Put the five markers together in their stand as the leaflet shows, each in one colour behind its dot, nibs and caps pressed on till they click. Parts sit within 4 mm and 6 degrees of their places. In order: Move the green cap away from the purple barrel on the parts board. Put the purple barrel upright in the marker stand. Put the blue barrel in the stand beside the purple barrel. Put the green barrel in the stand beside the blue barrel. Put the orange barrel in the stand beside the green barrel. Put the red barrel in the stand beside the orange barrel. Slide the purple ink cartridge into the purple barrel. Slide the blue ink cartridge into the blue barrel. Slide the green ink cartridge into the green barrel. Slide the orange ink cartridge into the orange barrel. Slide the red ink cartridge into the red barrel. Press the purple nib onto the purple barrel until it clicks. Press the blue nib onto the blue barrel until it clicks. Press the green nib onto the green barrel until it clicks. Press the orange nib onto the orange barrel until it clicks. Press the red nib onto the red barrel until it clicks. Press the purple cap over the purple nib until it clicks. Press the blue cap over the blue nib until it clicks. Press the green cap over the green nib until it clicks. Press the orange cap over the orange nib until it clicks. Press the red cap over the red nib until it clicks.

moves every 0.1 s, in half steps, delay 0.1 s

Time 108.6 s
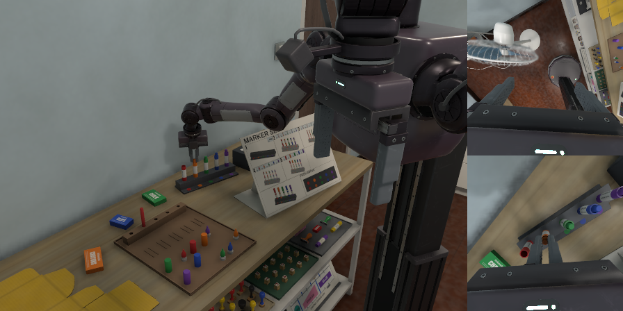C526 R462684615498598520599499511009e538613558 L534559358500600500467500594110e609493370

R504498499
hold
hold
R500494497
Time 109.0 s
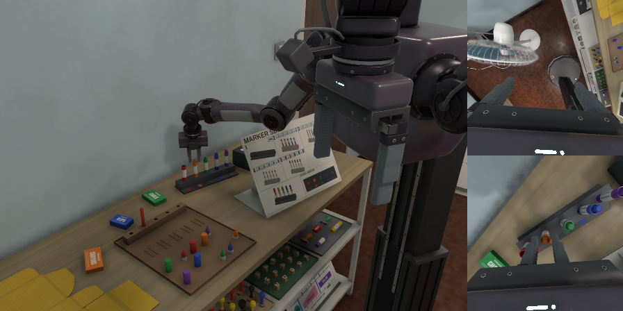C526 R462684615498598520599499511023e538613558 L534559358500600500467500594110e609493370

R498474491499496501500
R493456480500488503500
R476460443501462501500
R457476404500436500500
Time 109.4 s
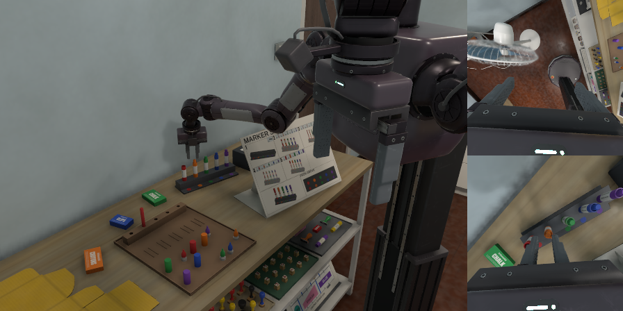C526 R459677609494598520597501525023e539615555 L534559358500600500467500594110e609493370

R445484385500424500500
R443488379501422501500e486506478
R443492376501420501500
R445494375500420500500
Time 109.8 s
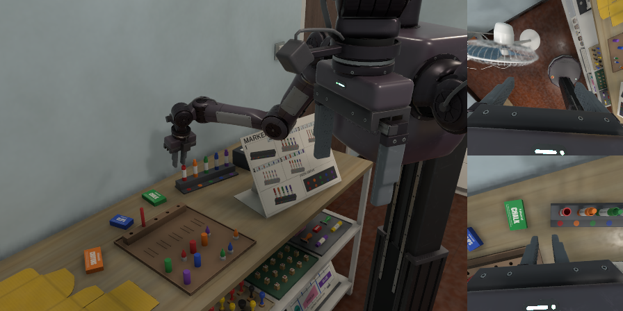C526 R447675583484598514566500575023e537618549 L534559357500600500467500594110e609493370

R446494377499420501500
R447494375499418501500
R449496374499418501500
R450500375499420501500
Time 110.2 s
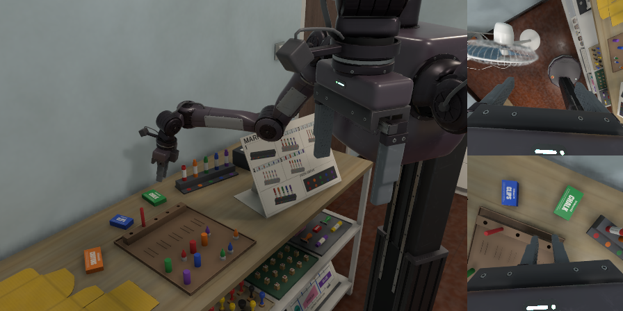C526 R434674555478598502511500599023e529616545 L534559358500600500467500594110e609493370

R454502380500424500500
R459506392501430501500
R472516423499450501500
R487522458499472501500
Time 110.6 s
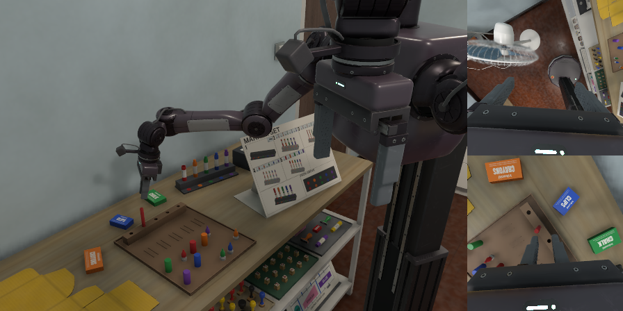C526 R425676534479597492464500593023e521611542 L534559357500600500467500594110e609493370

R497514484499488501500
hold
R503498500
hold
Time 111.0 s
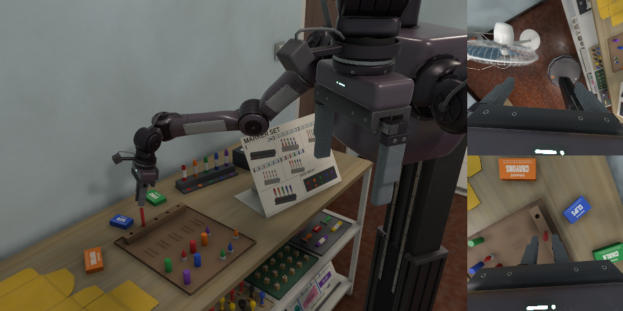C526 R424679530480597490456500590023e518609540 L534559357500600500467500594110e610493370

hold
hold
R503508500
R504518502
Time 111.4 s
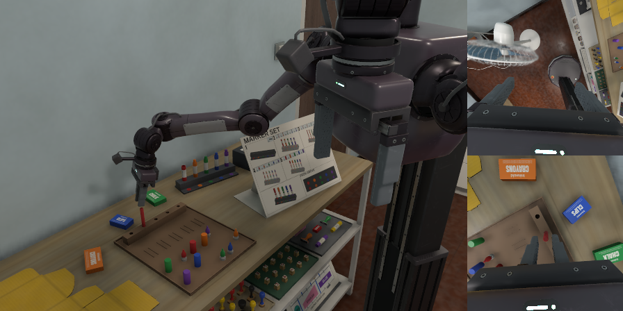C526 R424680530480597490456500590023e518609540 L534559357500600500467500594110e609493370

R507524502
R504524502
R503518500
R501508499501500501476
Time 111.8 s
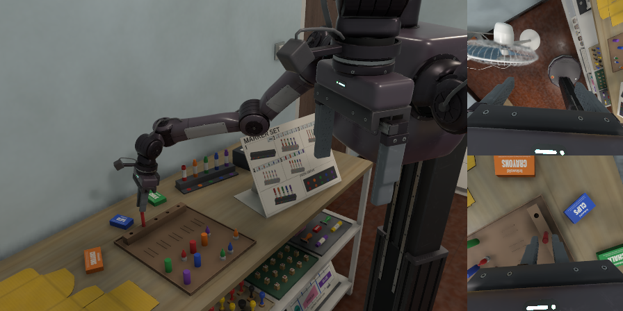C526 R424685530480597490456501590023e518610540 L534559357500600500467500594110e609493370

hold
hold
hold
hold
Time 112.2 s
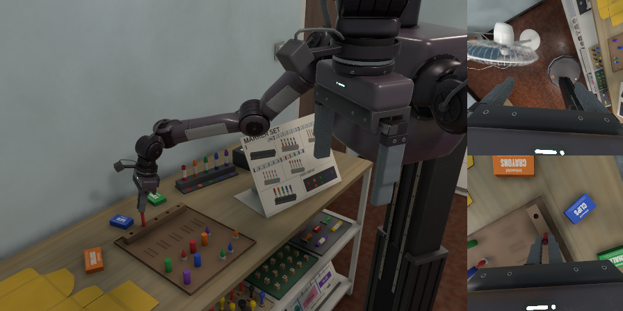C526 R424685530479597490456500590010e518610540 L534559357500600500467500594110e609493370

hold
R503496500
R503482500
R503468500
R503456500
R505450503500504500500
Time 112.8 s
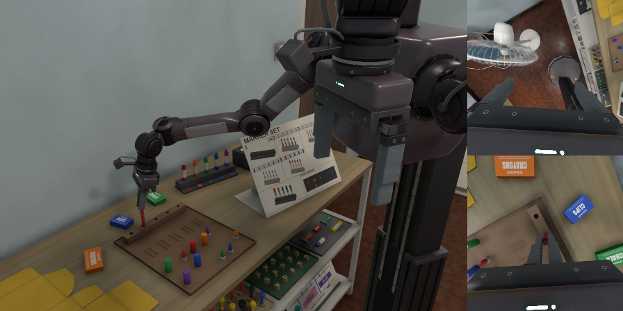C526 R424681530479597490456500590009e519610541 L534559357500600500467500594110e609493370

R513442523501516499500
R521440548499534499500
R530442581499558499500
R539450607500576500500
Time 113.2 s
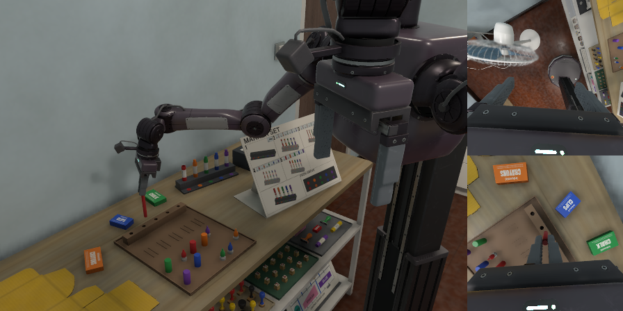C526 R427669538478597494474500597009e522612541 L534559357500600500467500594110e609493370

R544456619500584500500
R546464623500588500500
R547472624500590500500
R548476626501592499500
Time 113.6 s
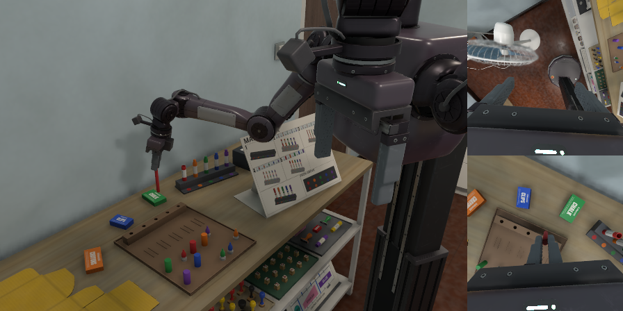C526 R435661561478597506529500596009e526615541 L534559358500600500467500594110e609493370

R548480626501592499500
R547482627500590500500
R544488621500588500500
R542494610501580501500
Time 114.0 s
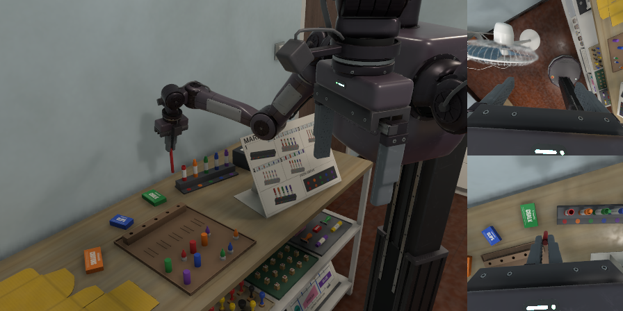C526 R446656592489598519588500548009e530614549 L534559357500600500467500594110e609493370

R532506578501558501500
R519516545501534501500
R509512519501516499500
hold
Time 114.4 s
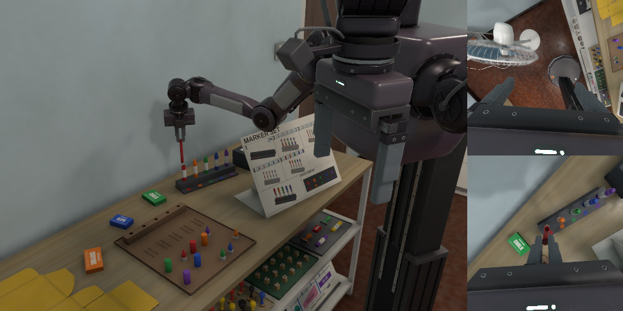C526 R451658606497597522599500513009e531612554 L534559358500600500467500594110e609493370

hold
hold
hold
hold
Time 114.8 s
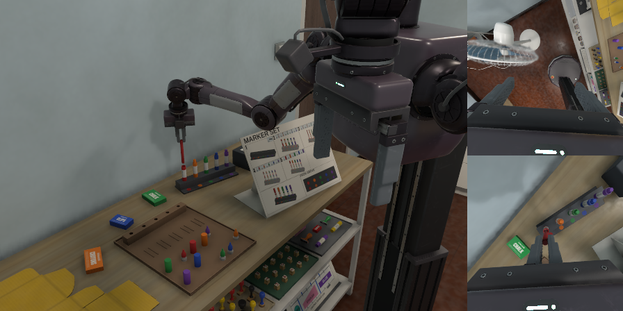C526 R452658607498597523599500511009e531611555 L534559357500600500467500594110e609493370

R504500499
hold
hold
hold
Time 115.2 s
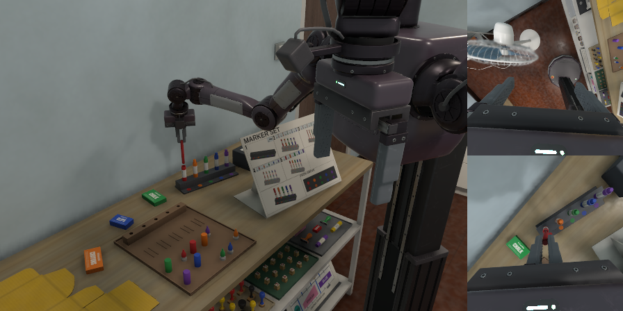C526 R452659607498597523599500511009e531611555 L534559358500600500467500594110e609493370

R501500499
R501504499
R501508501
R503508500
R503508500
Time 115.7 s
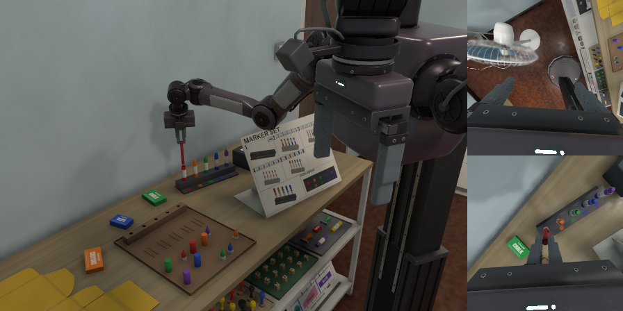C526 R452661607498597523599499511009e531611555 L534559358500600500467500594110e609493370

R501508499
R503508497
R504508499
hold
